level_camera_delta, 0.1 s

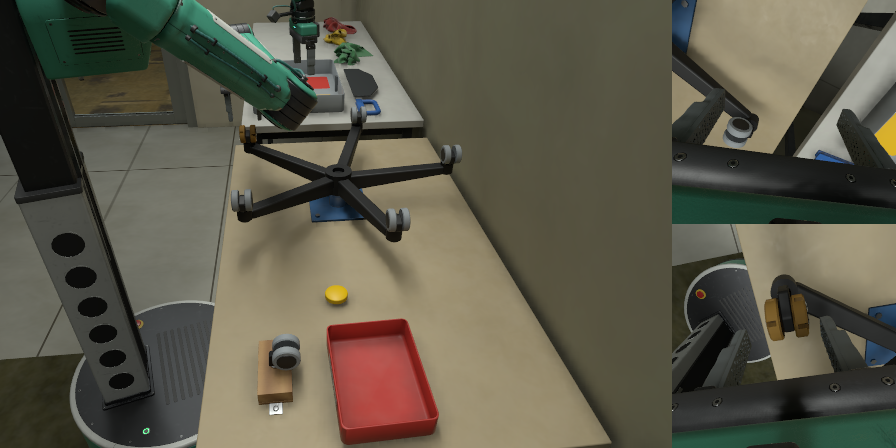R -249 539 1272, 0 100 0, 99 0 11, 68. L -90 441 1421, 0 100 0, -38 0 93, 110. Base. Camera 748, 1 58 81, 100 -1 0

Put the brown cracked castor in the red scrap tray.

R502527504500501500500 L500500500500500500500 B500500500
